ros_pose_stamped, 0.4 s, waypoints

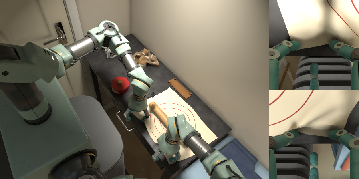R 363 -167 860, -14 0 -99, -49 -87 7, 61, tips 0 -43 148, 34 20 148, -29 16 146. L 367 64 860, -14 0 -99, 50 -86 -7, 60, tips 0 43 149, 34 -20 148, -28 -16 146. Base. Camera 82 -342 1732, 34 50 -80, 84 -55 2
right_pose: {position: {x: 0.3628, y: -0.1671, z: 0.8602}, orientation: {x: 0.964, y: -0.255, z: -0.067, w: 0.019}}
right_gripper: {position: 0.0614}
right_thumb: {thumb_x: 0.0000, thumb_y: -0.0431, thumb_z: 0.1479}
right_index: {index_x: 0.0344, index_y: 0.0204, index_z: 0.1480}
right_middle: {middle_x: -0.0287, middle_y: 0.0162, middle_z: 0.1462}
left_pose: {position: {x: 0.3674, y: 0.0640, z: 0.8602}, orientation: {x: -0.962, y: -0.262, z: 0.067, w: 0.017}}
left_gripper: {position: 0.0605}
left_thumb: {thumb_x: 0.0000, thumb_y: 0.0426, thumb_z: 0.1486}
left_index: {index_x: 0.0336, index_y: -0.0203, index_z: 0.1483}
left_middle: {middle_x: -0.0285, middle_y: -0.0163, middle_z: 0.1463}
base: {forward: 0.0000, left: 0.0000, turn_left: 0.000}

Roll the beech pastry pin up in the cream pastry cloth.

right_pose: {position: {x: 0.3633, y: -0.1662, z: 0.8738}, orientation: {x: 0.964, y: -0.255, z: -0.069, w: 0.019}}
right_gripper: {position: 0.0192}
right_thumb: {thumb_x: 0.0000, thumb_y: -0.0237, thumb_z: 0.1433}
right_index: {index_x: 0.0139, index_y: 0.0081, index_z: 0.1409}
right_middle: {middle_x: -0.0142, middle_y: 0.0080, middle_z: 0.1412}
left_pose: {position: {x: 0.3677, y: 0.0619, z: 0.8738}, orientation: {x: -0.962, y: -0.262, z: 0.069, w: 0.018}}
left_gripper: {position: 0.0543}
left_thumb: {thumb_x: 0.0000, thumb_y: 0.0393, thumb_z: 0.1465}
left_index: {index_x: 0.0302, index_y: -0.0182, index_z: 0.1464}
left_middle: {middle_x: -0.0256, middle_y: -0.0149, middle_z: 0.1454}
